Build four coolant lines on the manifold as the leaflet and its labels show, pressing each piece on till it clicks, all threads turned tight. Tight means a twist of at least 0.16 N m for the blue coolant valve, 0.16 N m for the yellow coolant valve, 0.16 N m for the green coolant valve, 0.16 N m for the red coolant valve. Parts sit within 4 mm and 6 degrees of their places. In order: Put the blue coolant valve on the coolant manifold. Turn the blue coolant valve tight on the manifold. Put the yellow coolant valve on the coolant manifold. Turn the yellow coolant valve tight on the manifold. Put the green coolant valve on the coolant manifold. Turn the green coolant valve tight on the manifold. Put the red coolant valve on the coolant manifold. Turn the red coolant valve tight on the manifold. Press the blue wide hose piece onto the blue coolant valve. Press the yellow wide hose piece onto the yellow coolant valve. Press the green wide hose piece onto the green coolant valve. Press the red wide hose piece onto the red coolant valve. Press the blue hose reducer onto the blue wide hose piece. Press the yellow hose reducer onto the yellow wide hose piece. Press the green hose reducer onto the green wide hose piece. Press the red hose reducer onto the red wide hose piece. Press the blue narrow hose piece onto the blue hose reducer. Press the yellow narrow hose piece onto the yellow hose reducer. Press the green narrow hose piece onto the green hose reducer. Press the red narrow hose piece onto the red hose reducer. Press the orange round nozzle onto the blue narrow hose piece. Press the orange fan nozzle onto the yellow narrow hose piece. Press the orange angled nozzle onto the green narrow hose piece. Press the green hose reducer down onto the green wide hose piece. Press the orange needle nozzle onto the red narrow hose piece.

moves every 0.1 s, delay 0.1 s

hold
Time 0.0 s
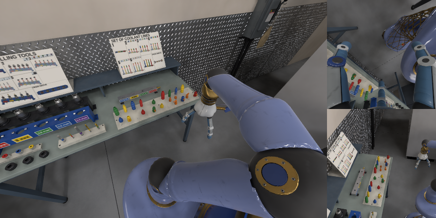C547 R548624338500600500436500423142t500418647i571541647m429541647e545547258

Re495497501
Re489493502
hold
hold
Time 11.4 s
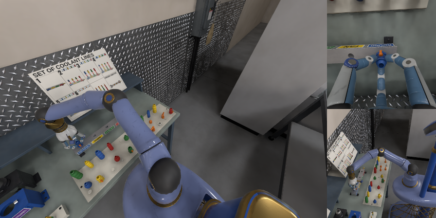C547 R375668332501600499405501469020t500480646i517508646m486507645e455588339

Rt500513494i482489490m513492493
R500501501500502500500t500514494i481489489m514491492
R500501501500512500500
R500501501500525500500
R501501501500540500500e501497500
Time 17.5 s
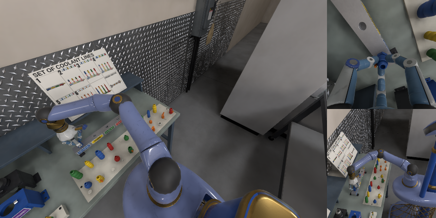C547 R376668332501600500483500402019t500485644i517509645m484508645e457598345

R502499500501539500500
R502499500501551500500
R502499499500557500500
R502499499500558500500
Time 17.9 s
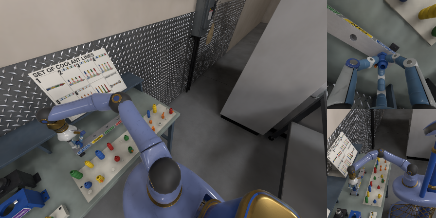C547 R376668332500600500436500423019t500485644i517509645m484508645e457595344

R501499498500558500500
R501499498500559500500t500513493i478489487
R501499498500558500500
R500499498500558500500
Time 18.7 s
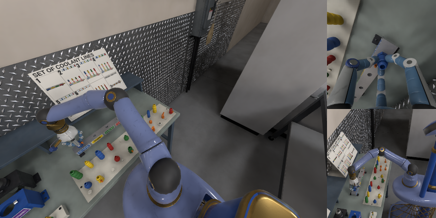C547 R376668331500600500430500571019t500485644i517509645m484508645e456586339

R499499498500558500500e499499499
R498499499500558500500e499503501
R498499499500559500500e499503501
R498499499500558500500i477490487m523489486e500503501
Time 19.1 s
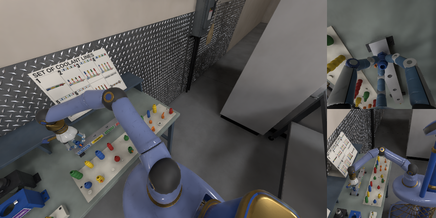C547 R376668331500600500506500600019t500485644i517509645m484508645e455585338

R498499500500558500500e500503501
R498499500500556500500e500503501
R499499500500547500500e500502501
R499499500500534500500
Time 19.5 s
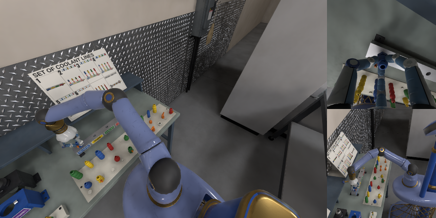C547 R375668331500600500578500563019t500485644i517509645m484509645e455587339

R499499500500518500500
hold
R500499500500501500500
hold
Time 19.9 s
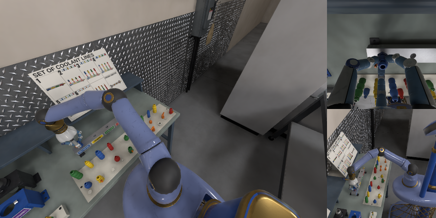C547 R375668331500600500594500535019t500485644i517509645m484509645e455586338

hold
Rt500509496i482492491m517492491
R500498499t500503498i494497497m506497497
Rt500499500i501500500m499500500
R500497500500499500500t500499500i501501500m499501500
R501493502500496500500t500498500i501501500m499501500e503500502
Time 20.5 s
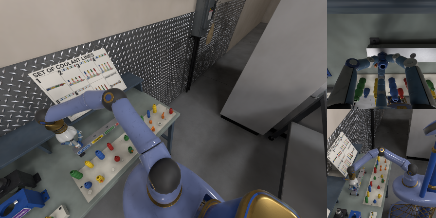C547 R375668331500600500594500535022t500484645i518510646m483509646e455586338

R503489503500491500500t500498500i501501500m499501500e505500504
R503490503500483500500t500498500m499501500
R501494501500474500500t500497500m498501500
R500497500500462500500t500496501i501501500m498501500
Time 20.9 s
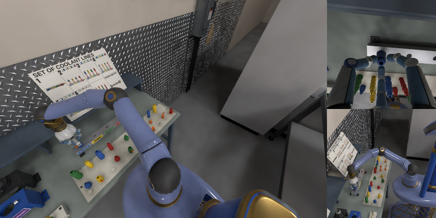C547 R376664332500600500588500547026t500481645i520511646m482510646e456586340

R500499500500451500500t500496501m498501500
R500499500500446500500t500496502i501501501
R500500500500446500500m499501501
R500500500500446500500
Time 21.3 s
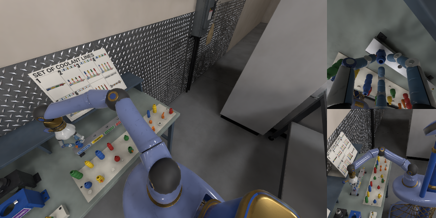C547 R376664332500600500542500591031t500477646i521512646m480512646e457589341

R500500500500445500500m499501500
R500500500499445500500
R500500500499445500500
R500500500500445500500e501513505
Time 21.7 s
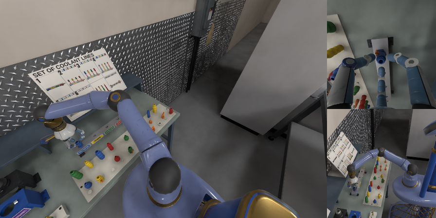C547 R376664332500600500466500594033t500475647i521512647m479512646e457592343

R500500500500445501500
R500500500500445500500e500501500
R500499500500445500500
R500499499500446500500
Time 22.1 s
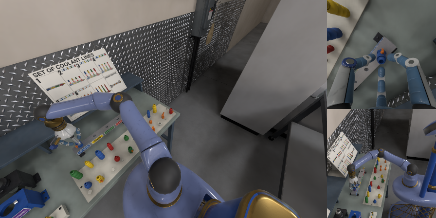C547 R376664332500600499409500541034t500475647i521512647m478513646e457596344

R500500500500446500500e499502500
R500500500500445500500e499496498
R500500500500445500500
R500500500500445500500
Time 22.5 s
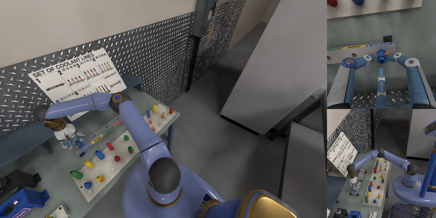C547 R376664332500600499406500465034t500475647i521512647m478513646e457596344

R500500500500447500500e498498498
R500501499500452500500
R500503499500459500500t500504500i497498500m502499501
R500509500500472500500t500506500i495497500m503498501
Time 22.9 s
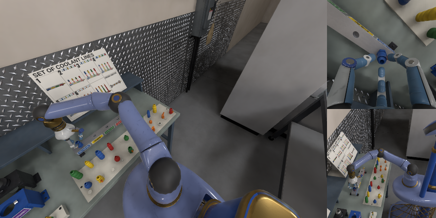C547 R376664332501600500456500410034t500475647i521512647m478513646e457595344

R500512500500484501500t500506500m504498500
R500509500500493501500t500501500i499499500
Rt500505498i494497497m506496497
R500501500t500507496i491495495m509495495
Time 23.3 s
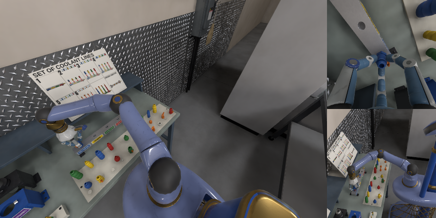C547 R376668332500600500483500401025t500480647i518510647m482511647e457598345

Rt500505498i493496497m505497498
Rt500506497i492495496m506497497
Rt500508496i488493494m510495495
R500500500500502500500t500510495i487492493m512494494
R500499500500512500500i486492493m512493494
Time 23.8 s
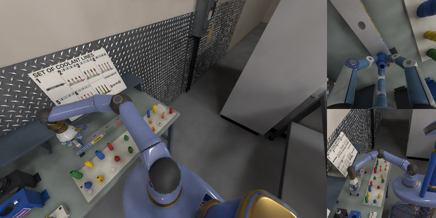C547 R376668332500600500483500401021t500482646i517509646m484509645e457598345

R500499500500524500500t500510496
R500499500500539499500i485492493m512492494
R501499500500551499500t500511495i484492491m512492493
R501500500500557500500t500513494i482491490m514491492
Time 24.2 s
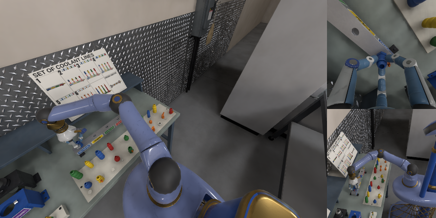C547 R376668332501600500453500412020t500482646i517509646m485510645e456597344

R501499500500558500500t500514493i481491489m515490491
R500499500500559500500m516490491
R500499499500558500500m515490491
R500499499500558500500t500513494i481491490
